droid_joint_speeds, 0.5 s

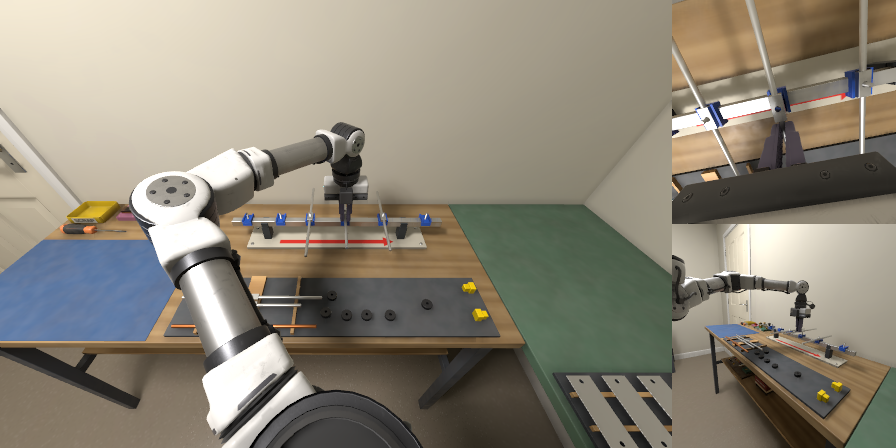R joints -44 108 93 92 72 86 -47, 785 -26 920, 0 -1 -100, 1 -100 1, 6. Torso joints 569. Base. Head 0 42. Camera 254 0 1368, 74 0 -67, 0 -100 0

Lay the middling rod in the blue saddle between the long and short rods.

[0.00, -0.04, 0.05, 0.03, 0.05, -0.05, -0.02, 1.00, 0.000, 0.000, 0.000, 0.000, 0.00, 0.00]
